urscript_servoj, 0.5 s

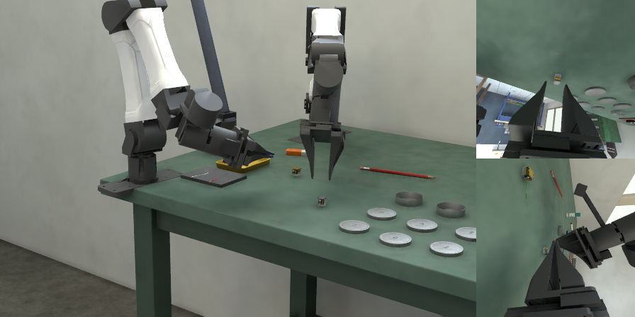R joints -5 -14 161 -23 35 56, 315 -162 87, 54 78 -32, 11 31 94, 2. L joints 48 47 56 49 86 -6, 416 -110 54, 27 -40 -88, 82 57 -1, 32. Camera 1432 -1308 522, -70 66 -27, 69 73 0
servoj([-0.0917, -0.2417, 2.8172, -0.4057, 0.6062, 0.9700]) # right
rq_move(247) # right
servoj([0.8424, 0.8168, 0.9785, 0.8488, 1.5037, -0.1019]) # left
rq_move(146) # left

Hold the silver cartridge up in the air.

rq_move(255) # right
servoj([0.8353, 0.9470, 0.7661, 0.9006, 1.5132, -0.0815]) # left
